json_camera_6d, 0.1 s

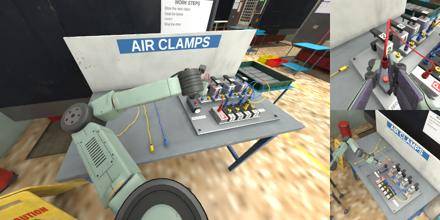R 175 -110 564, 40 -11 91, 87 37 -34, 13. Base. Head -4 44. Camera 492, 0 -72 -69
{"arm": {"position": [0.175, -0.110, 0.564], "rotation": [0.298, -0.925, -0.237, 0.868, 0.365, -0.335], "gripper": 0.013}, "base": [0.000, 0.000, 0.000], "head": [-0.069, 0.766]}

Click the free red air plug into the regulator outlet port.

{"arm": {"position": [0.175, -0.107, 0.567], "rotation": [0.298, -0.924, -0.241, 0.868, 0.367, -0.333], "gripper": 0.000}, "base": [0.000, 0.000, 0.000], "head": [-0.069, 0.766]}
